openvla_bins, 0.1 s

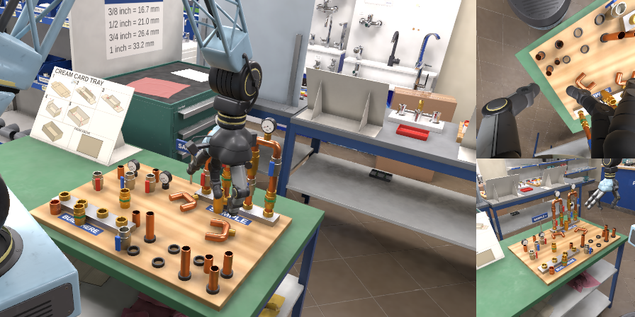R -31 87 955, -9 90 43, -48 -42 77, 50, tips 0 -43 176, 30 125 157, 0 31 178, -30 125 157. Base. Camera 718, 9 -90 -42

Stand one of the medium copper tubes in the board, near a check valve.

128 133 127 128 133 130 64 128 128 128 128 127 129 128 125 127 128 127 129 128 128 128
